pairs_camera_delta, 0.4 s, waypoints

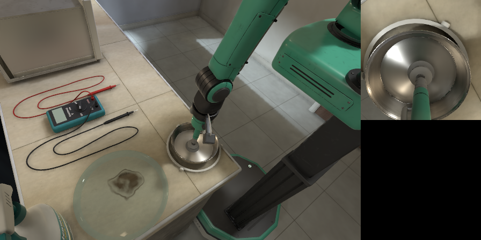R 38 88 673, -13 62 78, -98 1 -17, 40. Camera 582, 12 -61 -78

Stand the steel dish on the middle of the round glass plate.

position x=+20 y=-32 z=-27 rotation rx=+0.2 ry=+0.2 rz=-0.1
